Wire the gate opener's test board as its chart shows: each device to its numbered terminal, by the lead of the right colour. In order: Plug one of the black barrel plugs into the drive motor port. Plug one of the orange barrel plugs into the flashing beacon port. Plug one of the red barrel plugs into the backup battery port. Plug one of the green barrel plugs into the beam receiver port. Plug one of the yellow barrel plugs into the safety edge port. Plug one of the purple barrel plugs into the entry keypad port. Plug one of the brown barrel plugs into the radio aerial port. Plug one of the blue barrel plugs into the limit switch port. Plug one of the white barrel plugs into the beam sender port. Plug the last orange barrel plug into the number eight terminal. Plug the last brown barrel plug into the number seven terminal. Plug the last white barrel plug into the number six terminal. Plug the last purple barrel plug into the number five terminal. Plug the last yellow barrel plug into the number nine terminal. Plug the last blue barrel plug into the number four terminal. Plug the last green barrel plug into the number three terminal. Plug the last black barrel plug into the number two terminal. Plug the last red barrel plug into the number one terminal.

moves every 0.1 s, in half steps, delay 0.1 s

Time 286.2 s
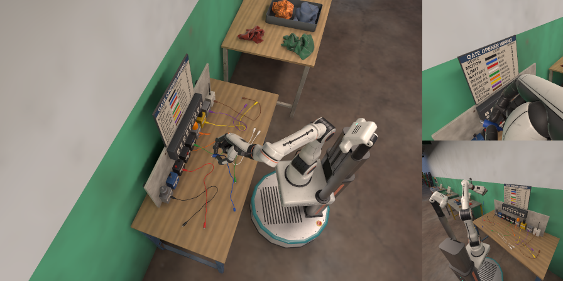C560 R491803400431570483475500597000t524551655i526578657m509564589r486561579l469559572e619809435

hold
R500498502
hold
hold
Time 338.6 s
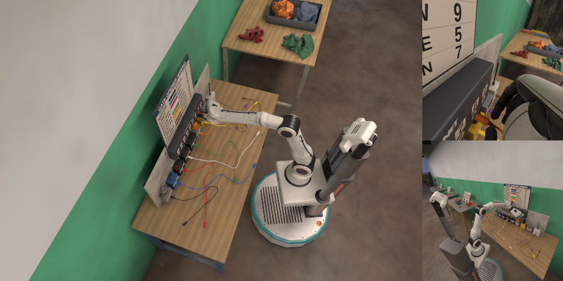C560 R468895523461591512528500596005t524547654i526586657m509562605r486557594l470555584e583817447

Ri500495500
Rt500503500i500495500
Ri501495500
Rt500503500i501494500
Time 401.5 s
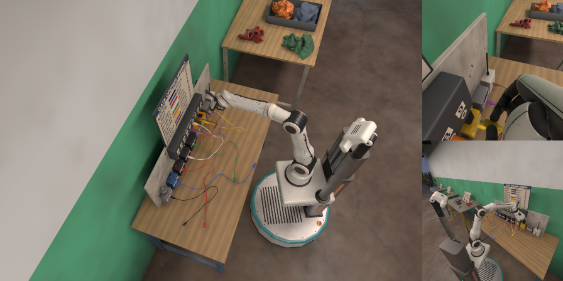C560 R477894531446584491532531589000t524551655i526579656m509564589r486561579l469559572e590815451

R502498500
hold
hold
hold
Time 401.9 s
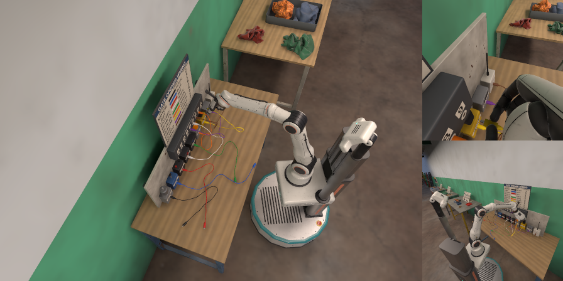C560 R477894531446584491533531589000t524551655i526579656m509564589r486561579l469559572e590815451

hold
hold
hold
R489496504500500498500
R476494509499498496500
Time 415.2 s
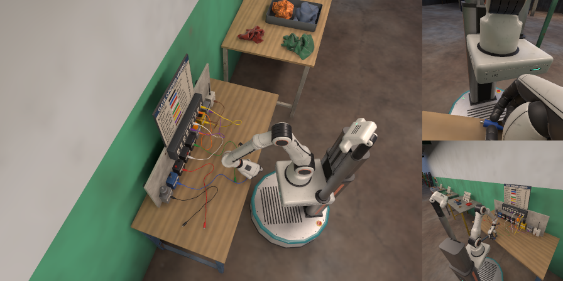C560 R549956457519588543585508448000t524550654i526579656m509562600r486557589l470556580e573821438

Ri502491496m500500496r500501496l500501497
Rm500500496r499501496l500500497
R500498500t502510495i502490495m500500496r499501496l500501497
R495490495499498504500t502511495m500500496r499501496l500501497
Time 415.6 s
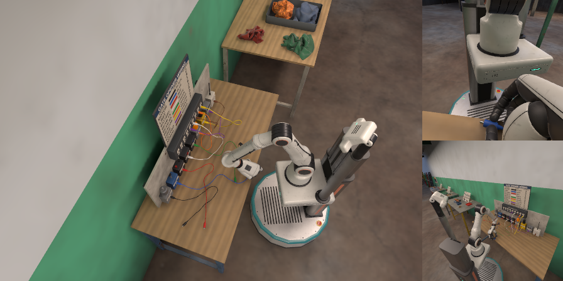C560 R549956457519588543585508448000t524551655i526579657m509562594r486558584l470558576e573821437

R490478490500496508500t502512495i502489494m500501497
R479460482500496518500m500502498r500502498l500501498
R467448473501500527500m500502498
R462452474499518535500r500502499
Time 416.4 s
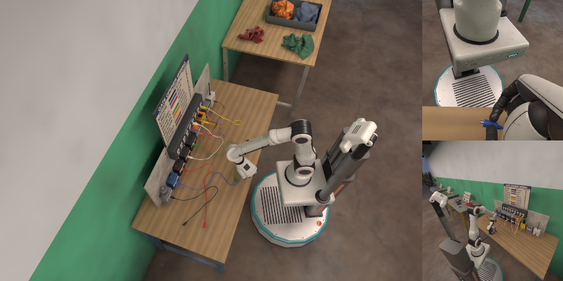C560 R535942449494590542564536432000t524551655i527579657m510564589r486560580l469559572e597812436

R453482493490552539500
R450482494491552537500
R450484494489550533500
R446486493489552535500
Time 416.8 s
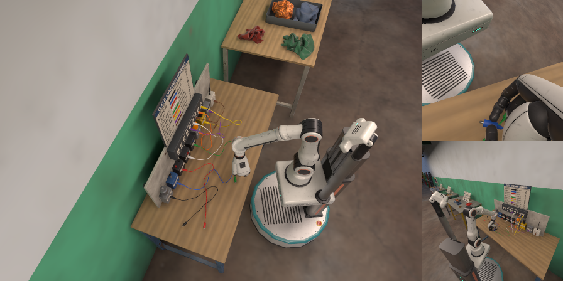C560 R524938448484590541520544412000t524551655i527579657m510564589r486560580l469559572e608810436

R444486493487554536500
R446484493485556534500
R450484494485554532500
R453486493485556532500
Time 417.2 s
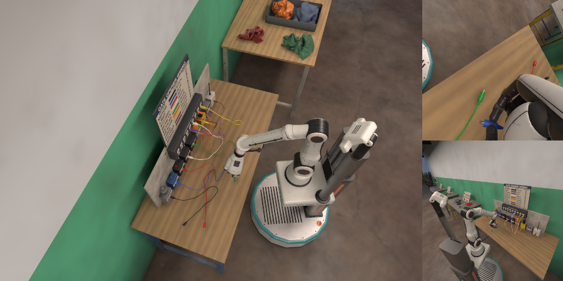C560 R512935446480589540473535410000t524551655i527579657m510564589r486560580l469559572e614809435

R457486491484556531500
R459484490484556531500
R463486491484554529500
R465484491482554529500
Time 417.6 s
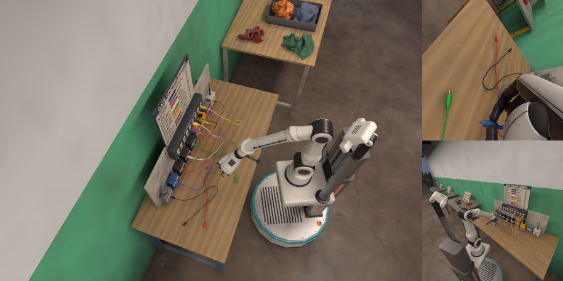C560 R501931444477589539431514429000t524551655i527579657m510564589r486560580l469559572e619809434

R469484490482556527500
R472480488482558527500
R472476488480560529500
R473476491480560529500
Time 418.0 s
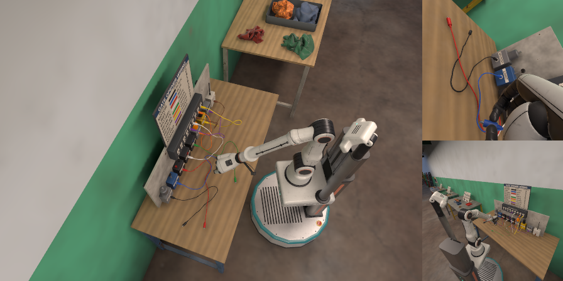C560 R494929442476590537407489465000t524551655i527579657m510564589r486560580l469559572e620809434

R475478491480562529500
R481478494482560527500
R487476495484560527500
R492478498485560525500
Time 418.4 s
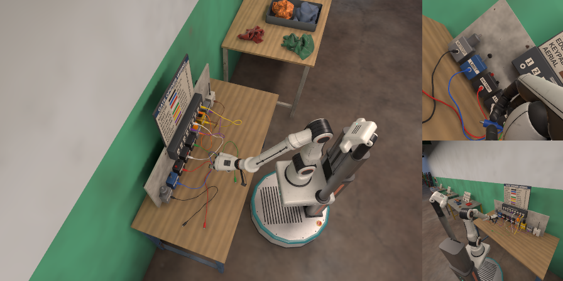C560 R488923440473590534407467514000t524551655i527579657m510564589r486560580l469559572e616809434

R496476499483562525500
R500474500483564525500
R506472499485566525500
R512472500485564524500
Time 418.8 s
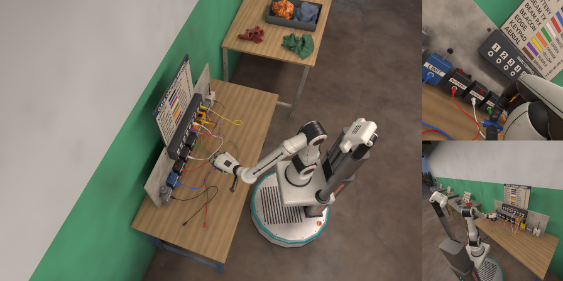C560 R487917440470589534432455558000t524551655i527579657m510564589r486560580l469559572e608810430

R514470503485564524500
R511464508483562523500
R505458517483560523500
R485444542485552524500
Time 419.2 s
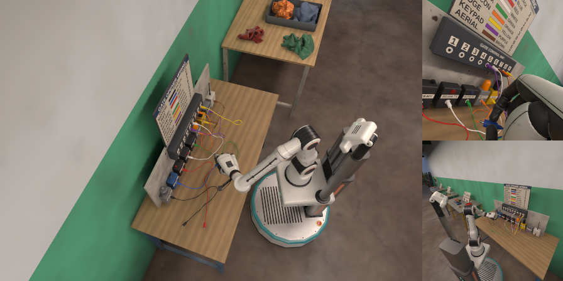C560 R490910440470588536476456587000t524551655i527579657m510564589r486560580l469559572e600811426

R463436570487542522500
R446442597492534519500
R438456606495530515500
R427472600497526514500
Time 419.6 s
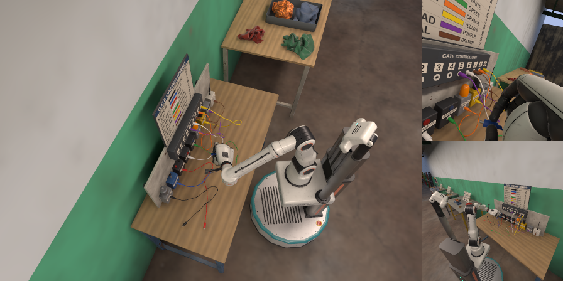C560 R482897454467587538514465593000t524551655i527579657m510564589r486560580l469559572e594813427

R419486588500522512500
R421498568502516511500t503512494
R431504549502512511500
R451504531502506509500
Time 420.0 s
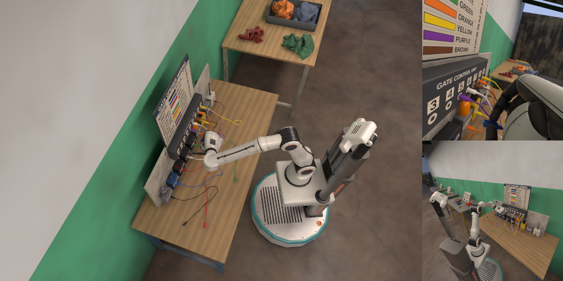C560 R466893473468585541532469590000t525551655i527579657m510564589r486560580l469559572e578818429

R470502516503502505500
R488500508
Rt502510495i501491495
R502500500500500502500t502509496i501492496
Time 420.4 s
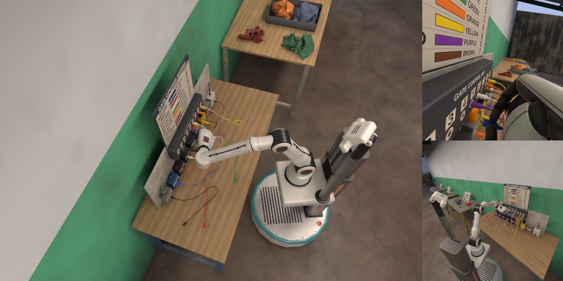C560 R458894478466584543536469588000t525551655i527579657m510564589r486560580l469559572e570823430

R502498500500500502500t501506498i500495498r499501499
R500498500
hold
Rt501506497
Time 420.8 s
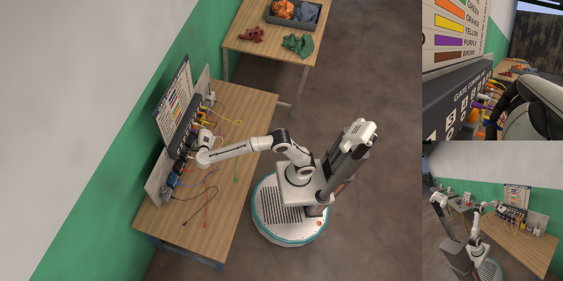C560 R458894478466583543537470588000t525551655i526579657m510564589r485561579l469560572e571823430

hold
Rt501507497i501494497
R493496505499496496500
R480494510496490489500
R475496513496492489500i501493497
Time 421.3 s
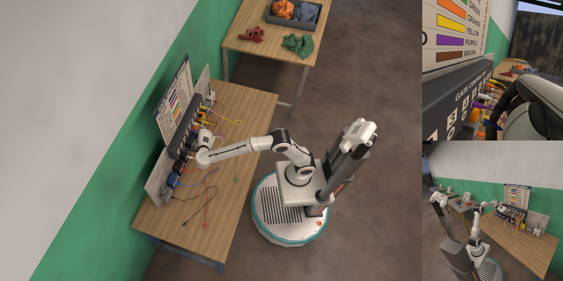C560 R457894478466584542535469588000t525551655i526579657m510564589r485561579l469560572e570823430

R473496511497496495500t501508496
R478498508i502492496
R484498507t501509496
R489498506t501510495i502491495
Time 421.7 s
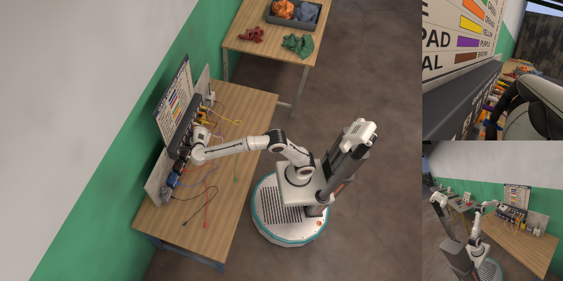C560 R451894481469587539530470591000t525551655i526579657m510564589r485561579l469560572e566826431

R491498504
R493498503
hold
Rt501511495i501489494
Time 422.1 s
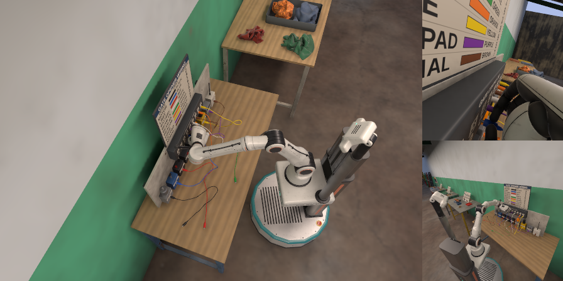C560 R449894482469587539530470590000t525551655i526579657m510564589r485561579l469560572e564827431

Rt502512495i502489494
hold
hold
R498496500t502514493i503487492
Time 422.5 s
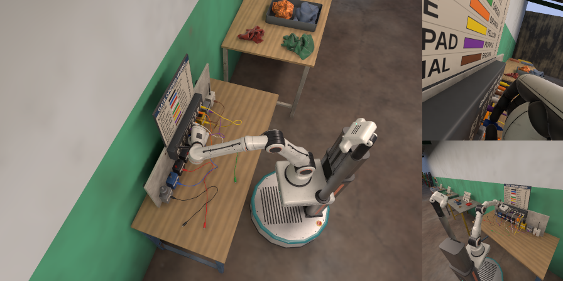C560 R449894482469587539530470590000t525551655i526579657m510564589r485561579l469560572e564827431

R494494501t502516492i503484491
R489494502
R485496501t503516492i501483490
R485498501
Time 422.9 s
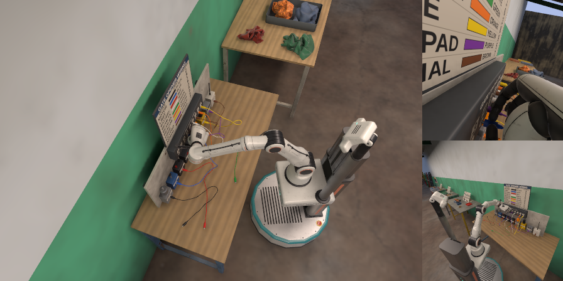C560 R448893482469587539531470590000t523552655i529579658m510564589r485561579l469560572e563828431

R485500503
R487500505
R487498504
R489498504
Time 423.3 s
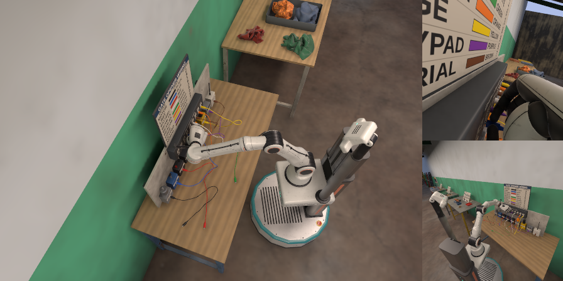C560 R446893482469587539530470590000t522552655i526579658m510564589r485561579l469560572e562829431

hold
hold
R496496501
R500496500
R504496499
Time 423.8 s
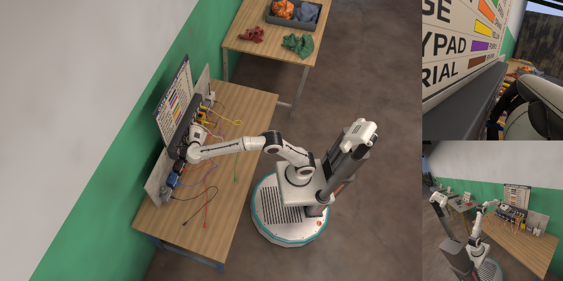C560 R446893482469587539530470590000t522552655i526579658m510564589r485561579l469560572e561829431

R507496497
R509496498
R509496498
hold
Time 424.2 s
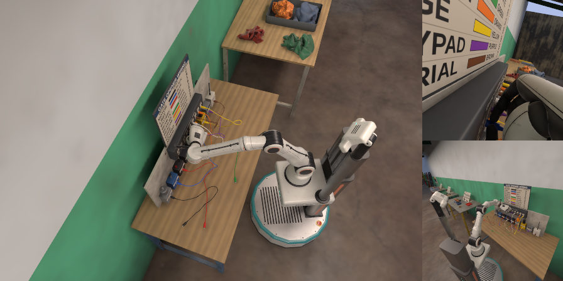C560 R446893482469587539530470591000t524552655i526579658m510564589r485561579l469560572e562828431

hold
R500496500
R496496501
Rt504515492i503485491
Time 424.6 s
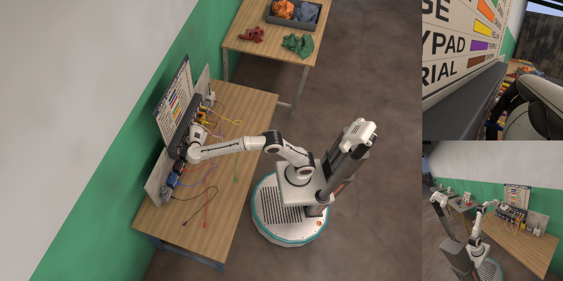C560 R446893482469587539530470590000t524552655i526579658m510564589r485561579l469560572e562829431

hold
Rt505516492i504483490
hold
hold
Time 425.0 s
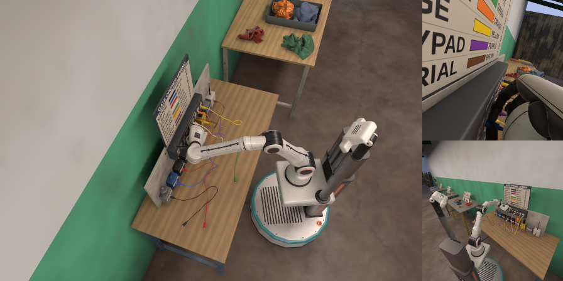C560 R447893483469587539531470590000t525552655i532579658m510564589r485561579l469560572e562829431

Rt500517491
hold
hold
hold
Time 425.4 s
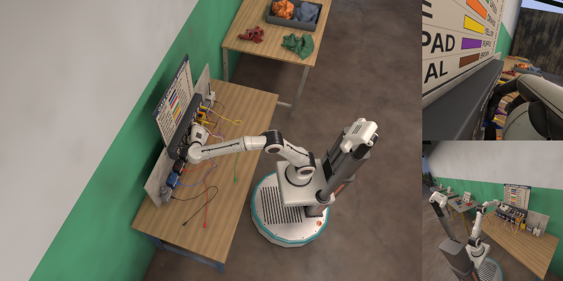C560 R448894483468586540535472589000t526551656i536578658m510564589r485561579l469560572e562829431

hold
hold
Rt502516491i494486490
R484492499504490493500t501508496i495489493
